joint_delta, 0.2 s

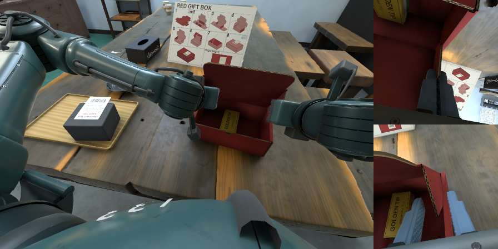R joints 104 44 -101 137 -139 81 96, 461 -113 152, 80 9 -59, 9 -100 -3, 32. L joints 101 37 -101 132 37 -89 103, 476 103 145, 83 1 -55, -3 100 -4, 2. Torso joints 249. Base. Head 18 47. Camera 105 25 417, 65 22 -73, 31 -95 0

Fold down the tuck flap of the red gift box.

R523608534502629351358500 L500500501494513500497498 B500500500
